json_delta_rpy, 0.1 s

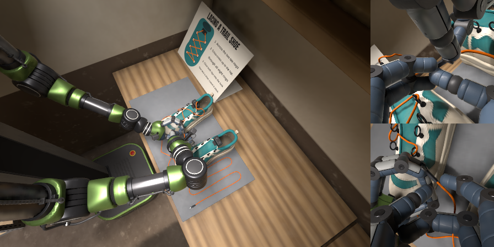R 462 -140 123, 35 53 -77, 50 -80 -33, 0, tips 0 -8 145, 12 18 147, -12 -21 97. L 489 -109 112, 91 -39 13, -18 -67 -72, 0, tips 0 5 128, 12 -3 131, -12 -2 130. Base. Camera 356 -367 800, 19 36 -91, 88 -47 0

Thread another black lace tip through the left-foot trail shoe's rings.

{"right": {"position": {"x": 1.9, "y": 0.3, "z": -2.1}}}
